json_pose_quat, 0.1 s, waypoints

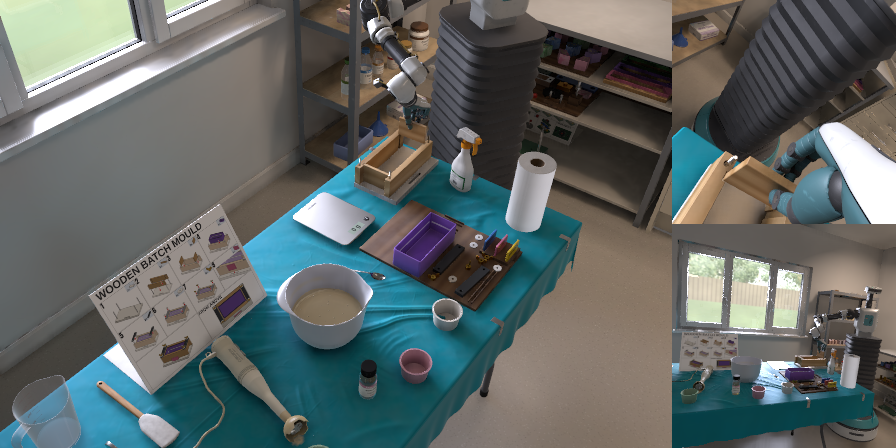R 254 -456 143, 3 1 -100, -50 86 0, 5, tips 14 36 124, 24 56 126, 7 57 126, -11 43 56, -22 42 51. Base. Camera 1974 -1391 1434, -69 26 -67, 36 93 0
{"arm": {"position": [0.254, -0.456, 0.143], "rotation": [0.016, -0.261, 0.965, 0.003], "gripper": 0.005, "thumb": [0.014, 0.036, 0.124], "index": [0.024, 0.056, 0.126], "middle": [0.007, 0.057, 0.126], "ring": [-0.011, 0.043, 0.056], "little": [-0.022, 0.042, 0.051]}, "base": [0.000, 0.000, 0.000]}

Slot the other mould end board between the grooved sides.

{"arm": {"position": [0.253, -0.456, 0.139], "rotation": [0.014, -0.266, 0.964, 0.000], "gripper": 0.000, "thumb": [0.016, 0.050, 0.120], "index": [0.022, 0.048, 0.123], "middle": [0.006, 0.051, 0.123], "ring": [-0.010, 0.042, 0.056], "little": [-0.021, 0.041, 0.051]}}
